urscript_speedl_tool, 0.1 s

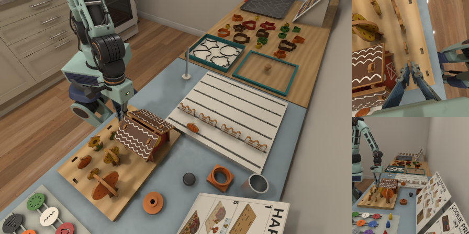R -201 541 400, -8 99 -11, -83 0 56, 7. Base. Camera 609, 0 79 61, 100 0 0

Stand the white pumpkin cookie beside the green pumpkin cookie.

speedl(in_tool([0.003, 0.000, 0.011, 0.00, 0.00, 0.00]), a=5)
rq_move(242)
set_base([0.000, 0.000, 0.00])
